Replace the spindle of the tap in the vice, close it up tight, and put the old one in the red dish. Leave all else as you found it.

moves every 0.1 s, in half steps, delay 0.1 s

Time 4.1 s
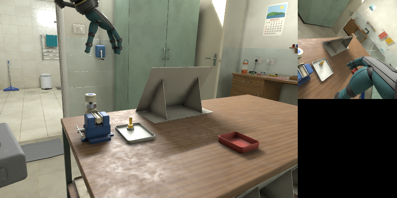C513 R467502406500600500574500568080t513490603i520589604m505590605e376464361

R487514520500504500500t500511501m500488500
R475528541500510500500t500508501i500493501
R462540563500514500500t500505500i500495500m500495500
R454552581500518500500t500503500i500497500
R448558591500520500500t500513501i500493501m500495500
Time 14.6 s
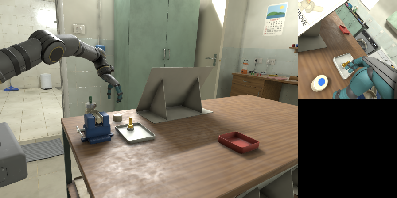C513 R458552471500600501562501421060t513503605i520575606m505575606e419499414

R423428392498572502500e489420444
R421434388498574502500e469412443
R429456398498582500500e461428459
R446488421498596502500e464462485
R465524447498608502500e476496513
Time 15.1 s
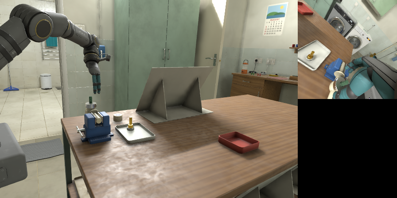C513 R444543452501600501510501400060t513503605i520575606m505575606e414483404

R483548472498612502500e485522534
R492560486498606502500e477534549
R498560492498594502500e460542561
R500554496500584500500e446548567
R502540498502568498500e446548561
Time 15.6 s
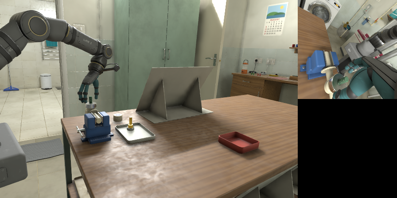C513 R442554449499600499448498414060t513503605i520575606m505575606e408489413

R504526500502552498500e457544549
R504514500502532498500e473532531
hold
hold
hold
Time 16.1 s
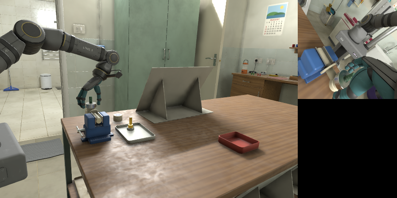C513 R443558450500600500430500429060t513503605i520575606m505575606e402495419

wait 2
Rt500504500i500497500m500495500
hold
Ri500497500m500495500
Rt500503500i500497500m500495500
Rt500503500i500497500m500495500
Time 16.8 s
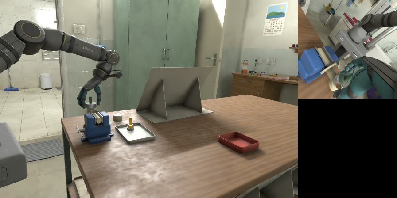C513 R443558450500600500430500429051t513507605i520572606m505570606e402495419

Rt500504500i500496500m500495500
Ri500496500m500494500
Rt500504500i500496500m500494500
Rt500504500i500495500m500499500
Rt500504500i500494500
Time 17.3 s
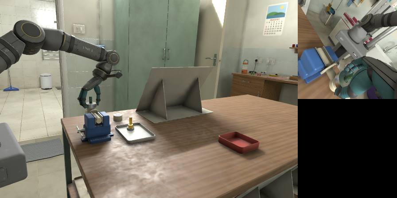C513 R443558450500600500430500429042t513511605i520567606m505564606e402495419

Rt500499499i500494499
Rt500500499i500498499m500498499
Rt500511498i499494499m500493498
Rt501523496i499489498m500488497
Rt502532491i498483496m500484494
Rm500484495
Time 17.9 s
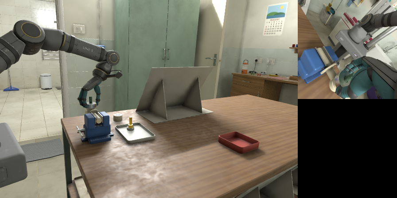C513 R443558450500600500430500429036t513514604i520563605m505564605e402495419

R500498498500488500500i498483496m499483495
R500498498502462500500
R498498498502428500500
R498498498502394500500
R498498498500370498500
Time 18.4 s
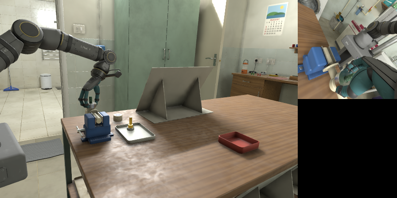C513 R443558450500600501464501407036t513514604i521562605m504563605e398494420

R500498498500358498500
R500498498498354498500
R500498496498352500500
R498498496498350500500
R498498496498350500500
